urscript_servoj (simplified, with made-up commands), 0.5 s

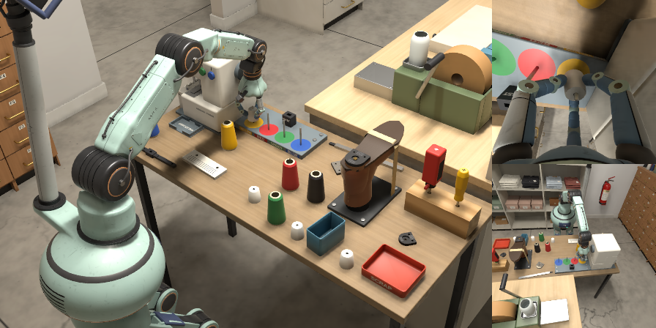R joints -7 46 63 3 60 -70, 614 93 866, 0 7 -100, 26 96 6, 29, tips 0 -21 146, 20 11 146, -20 12 146. Torso joints 230. Base. Camera -588 -1104 2025, 54 56 -63, 68 -73 -7
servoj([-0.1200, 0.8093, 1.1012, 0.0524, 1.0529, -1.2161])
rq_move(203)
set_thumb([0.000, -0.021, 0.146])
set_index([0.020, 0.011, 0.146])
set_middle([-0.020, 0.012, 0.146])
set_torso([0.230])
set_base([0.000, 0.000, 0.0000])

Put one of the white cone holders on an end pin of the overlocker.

servoj([-0.1198, 0.8307, 1.1087, 0.0532, 1.0229, -1.2183])
rq_move(229)
set_thumb([0.000, -0.010, 0.141])
set_index([0.007, 0.004, 0.140])
set_middle([-0.006, 0.003, 0.139])
set_base([0.000, 0.000, -0.0001])
